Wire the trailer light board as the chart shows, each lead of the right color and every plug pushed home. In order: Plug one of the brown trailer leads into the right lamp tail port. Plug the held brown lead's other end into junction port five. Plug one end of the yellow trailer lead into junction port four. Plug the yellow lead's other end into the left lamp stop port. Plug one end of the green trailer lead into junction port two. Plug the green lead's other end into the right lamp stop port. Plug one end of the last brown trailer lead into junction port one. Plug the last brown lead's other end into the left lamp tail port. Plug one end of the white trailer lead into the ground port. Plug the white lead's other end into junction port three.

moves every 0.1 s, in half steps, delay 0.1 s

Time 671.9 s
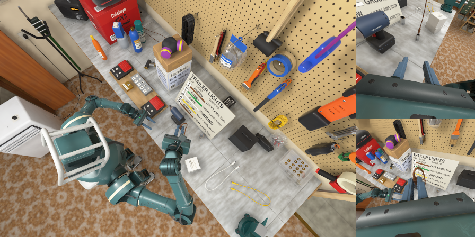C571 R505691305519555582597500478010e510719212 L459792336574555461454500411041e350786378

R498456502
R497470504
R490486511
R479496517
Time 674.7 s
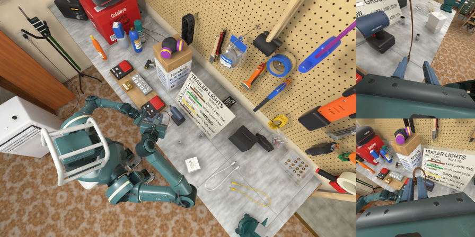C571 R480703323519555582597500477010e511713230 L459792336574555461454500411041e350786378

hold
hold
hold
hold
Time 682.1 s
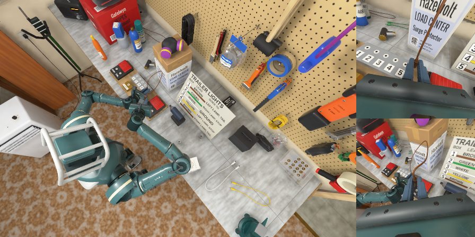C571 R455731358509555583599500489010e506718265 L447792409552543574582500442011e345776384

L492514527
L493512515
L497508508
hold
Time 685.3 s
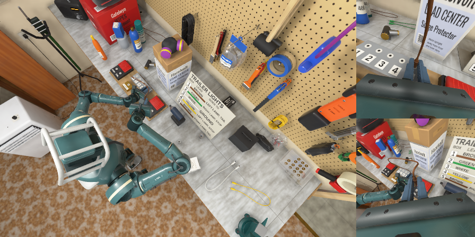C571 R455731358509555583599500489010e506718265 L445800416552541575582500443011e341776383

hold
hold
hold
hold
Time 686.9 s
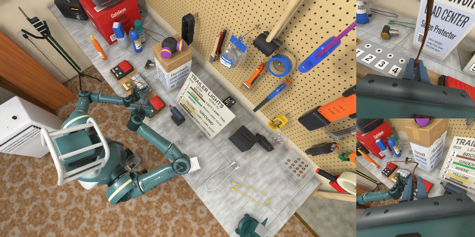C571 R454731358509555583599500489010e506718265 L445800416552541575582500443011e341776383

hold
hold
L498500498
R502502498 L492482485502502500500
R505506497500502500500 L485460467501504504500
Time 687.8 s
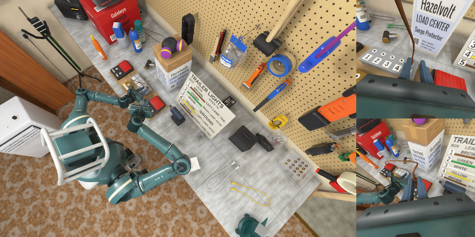C571 R456733356512555583599500486010e507720265 L442787406555544571577506436022e339770386

R489562502498506500500 L502400464497526520500
R480580511 L504402474497526518500
R471594518500502500500 L505408483496524512500
R464600522e483550542 L504420488495520507500
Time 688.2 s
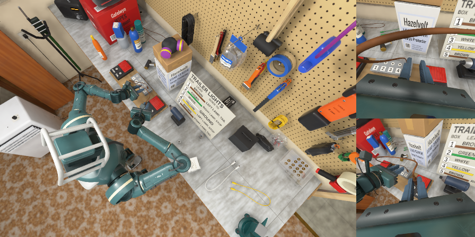C571 R454747357515556582598500482010e506726268 L442765398561553558561515422022e341759391

R457602527e476554549 L503434492495518505500
R454600531500498500500e472560546 L505446495494516501500
R454596535500496500500e471556542 L505460493492514499500
R453594539502492500500e468556537 L506470489490514496500
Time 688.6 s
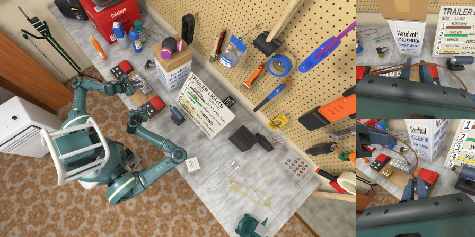C571 R445769362515555582598499482010e501738278 L442750395567558547549514414022e344753394

R459582538502490500500e469550529 L505478485489512494500
R468564533502492500500e474538522 L505488481489508494500
R481548527500494500500e482530513 L503496480489506494500
R493534519500496500500e491522505 L503498482491506494500
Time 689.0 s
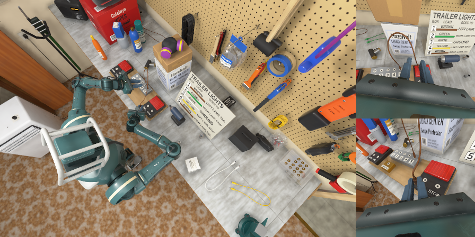C571 R436786370510554583599500488010e494749285 L443745392572559537542505409022e343751394

R498518510 L502498490
hold
hold
hold
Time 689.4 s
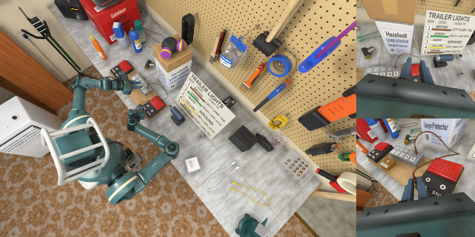C571 R435791373508554584600500490010e493752286 L444744390575558532539500408022e342752394

hold
hold
R500500500
hold
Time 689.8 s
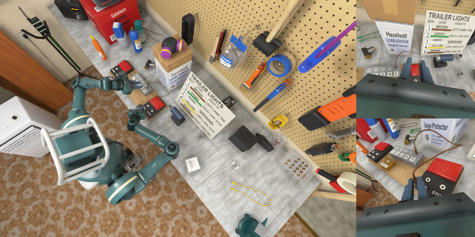C571 R435791373509554584600500490010e493752286 L444744390575558532539501408022e342752394

hold
hold
R504502499496494501500
R511502498489486502500
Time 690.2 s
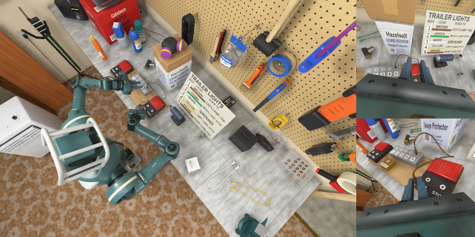C571 R435791373509554584600500490010e493752286 L444744390575558532539501408022e342752394

R517502497487480504500
R520506499487474504500
R523512510494474501500
R525516518502476500500
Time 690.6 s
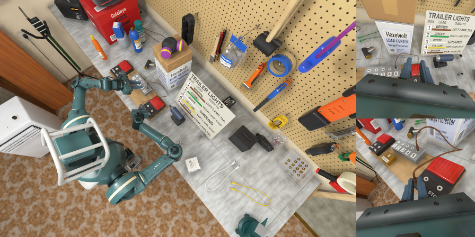C571 R438792373496562579600502504010e498747282 L444744390575558532539501408022e342752394

R526520525508482499500e511504484
R524520526512488500500e506516487
R517520521512492500500e501522492
R510516512510496500500
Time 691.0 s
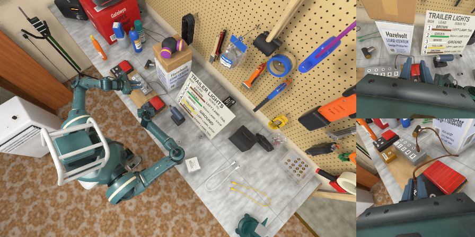C571 R443796378484558580598501518010e500748278 L444744390575558532539501408022e342751394

R505508505
hold
hold
hold
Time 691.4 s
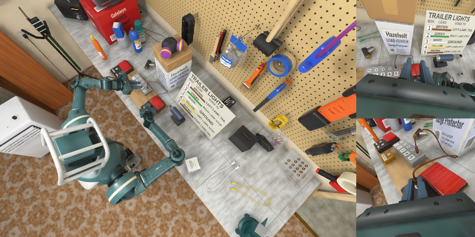C571 R445799379483554582598500520010e501751277 L444744390575558532539501408022e342751394

hold
R500502500
R500506500
R500510500
R498512500
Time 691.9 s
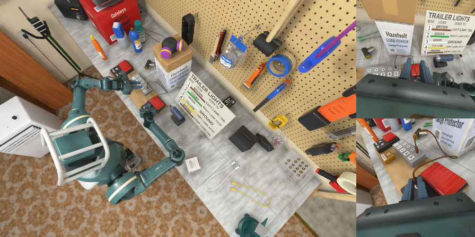C571 R445799379483554582598500520010e500751277 L444744390575558532539501408022e342751394

R498512500
R500510500
R502512500
R502514500
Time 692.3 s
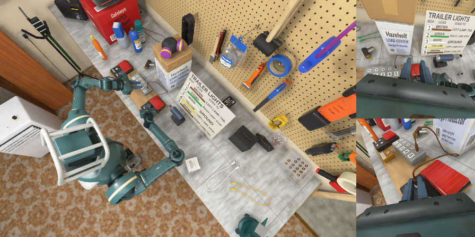C571 R445801379483554582598500520010e500753277 L444744390575558532539501408022e342751394

R502518500
R502520500
R504522501
R504522501
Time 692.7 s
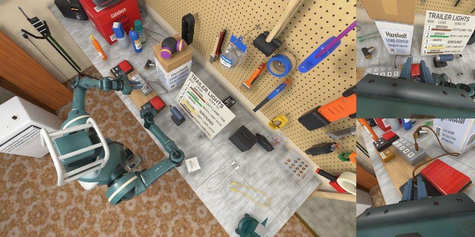C571 R444802379483553583598500521010e500755276 L444744390575558532539501408022e342751394

hold
hold
R504520501
R504522501
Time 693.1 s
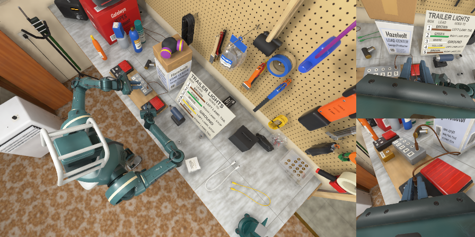C571 R444803379482553583598500521010e500756276 L444744390575558532539501408022e342751394

hold
L502502502498500500500
R504524501
hold
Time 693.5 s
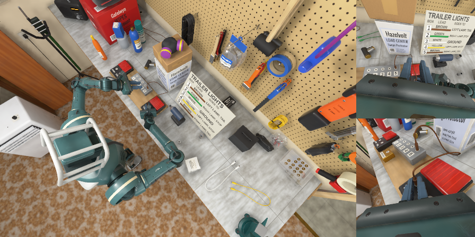C571 R444803379482552583598500521010e500757276 L444744389575558532539500408022e342751394

R504520501
R502510500496500499500
R500498500500500500500
R500496500
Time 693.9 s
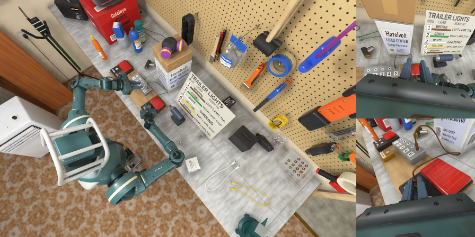C571 R444803379482552583598500521010e500757276 L444744390575558532540500408022e342752394

hold
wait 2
R500500500500500500500 L500500500
hold
hold
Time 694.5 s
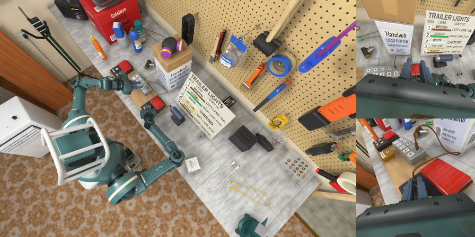C571 R444803379482553583598500521010e500757276 L444744390575558532539500408022e342751394

hold
R500500500500500500515
R500500500500500500512
hold
hold
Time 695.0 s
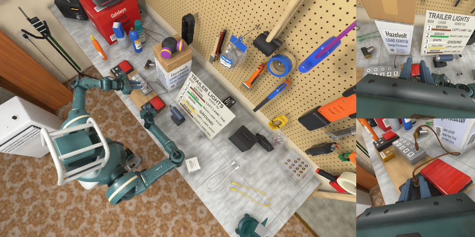C571 R444803379482553583598500521022e500757276 L444744390575558532539500408022e342751394

R500500498
R509484483
R520464465498502500500
R540452444494506499500e538454454
R563448427492510501500e545436434
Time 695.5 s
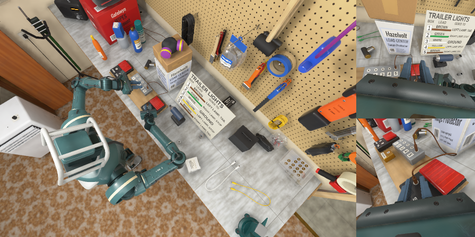C571 R446799375483553583598500520022e503754272 L444744390575558532539500408022e342751394

R578448422490514500500e543432422
R584450423488518500500e536432417
R587450425488518500500e528438413
R587448427490520500500e519444408
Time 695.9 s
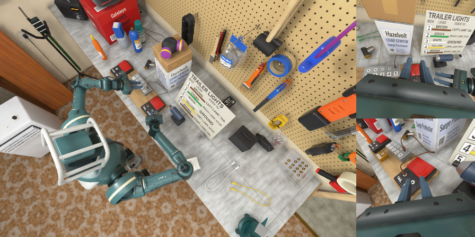C571 R462788359492559580600501510022e512740256 L444744390575558532539500408022e342752394

R587444429492522501500e511446407
R585442429494524501500e503450405
R584438431496526501500e497458404
R582434432500528500500e491470405
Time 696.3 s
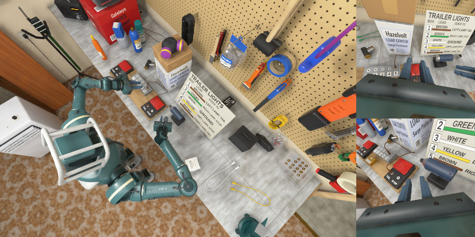C571 R481776343504564577600502493022e514729235 L444744390575558532539500408022e342752394

R584432433502528498500e485478408
R584432433505530497500e480486412
R577440440507528495500e480496424
R563452448507522495500e480502438
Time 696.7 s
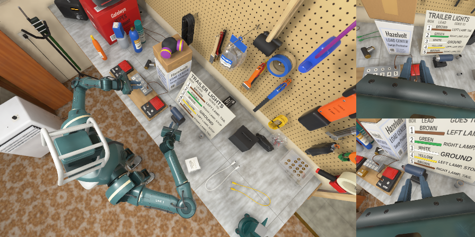C571 R499761328521562576596501472022e511724215 L444744390575558532539500408022e342752394

R549464461507516495500
R534476475505512497500
R520486487502508498500
R507496495
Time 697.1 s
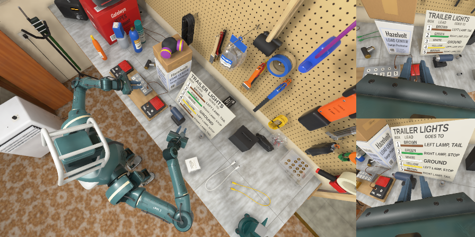C571 R510752319533557575592500460022e508724204 L444744390575558532539500408022e342752394

hold
R500500500
hold
B500499500
B500497500
B500494500
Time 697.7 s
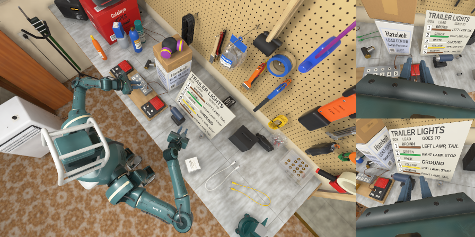C571 R511752319534557575591500458022e508724204 L444744390575558532539500408022e343752393

B501490500
B501487499
B501485499
B500483500
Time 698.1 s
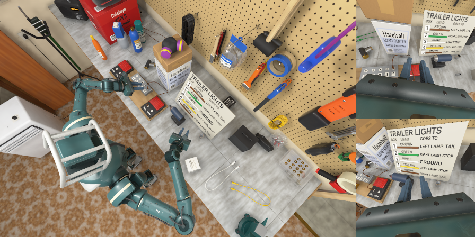C571 R514752316534557575591500458022e510724201 L447744387575558532539500408022e345752391

B501480500
B501477499
B501475499
B501473499
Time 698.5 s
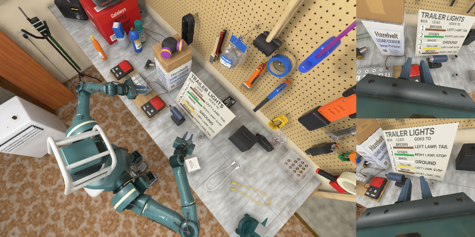C571 R520752309534557574591500458022e516724194 L453744381575558532539500408022e352752385

B501471499
B501469499
B502467499
B502466499
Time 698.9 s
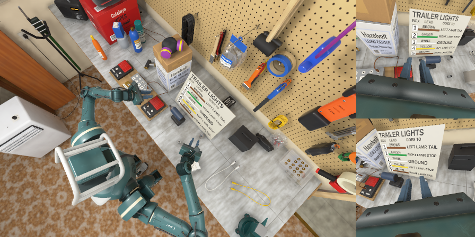C571 R529752300535557574591500458022e525724185 L462744371575558532539500408022e361752376

B502465499
B501463499
B501462499
B502461499
